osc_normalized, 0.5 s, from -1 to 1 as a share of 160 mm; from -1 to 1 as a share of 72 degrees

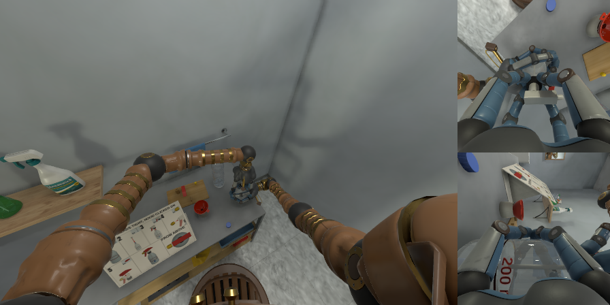R 578 -96 132, -17 99 2, 70 10 71, 4, tips 0 -18 174, 5 -4 173, -5 6 173, -20 1 171. L 587 -164 219, 1 2 -100, -48 88 1, 26, tips 0 22 178, 21 -1 178, -1 -23 179, -24 1 178. Base. Camera 118 -14 1038, 67 -9 -74, -14 -99 0

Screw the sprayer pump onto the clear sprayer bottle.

[0.000, 0.000, 0.000, 0.000, 0.000, 0.000, 1.00, 0.000, 0.000, 0.000, 0.000, 0.000, 0.000, 0.000, 0.000, 0.000, 0.000, 0.000, 0.000, 0.005, 0.010, -0.004, 0.005, 0.008, -0.732, 0.88, 0.000, 0.000, 0.000, 0.005, 0.009, 0.004, 0.000, 0.000, 0.000, 0.000, 0.000, 0.000, 0.000, 0.000, 0.000]
